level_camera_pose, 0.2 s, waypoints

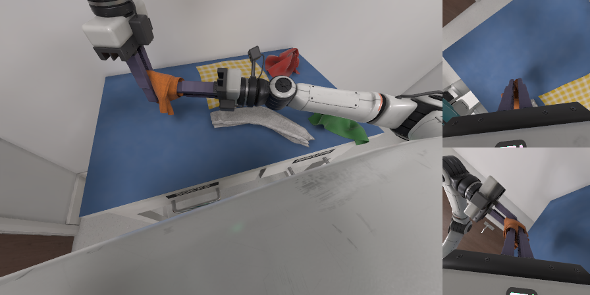R -122 237 318, -100 1 9, 6 84 54, 8. L -175 257 322, 0 100 0, 10 0 99, 11. Base. Head -19 58. Camera 1138, 0 85 53, 100 0 0
R469559330400501509506584554008 L456564330500600500510500599011 B500500500 E500500

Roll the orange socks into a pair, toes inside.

R469559330400501509506584554009 L455564330500600500510500599009
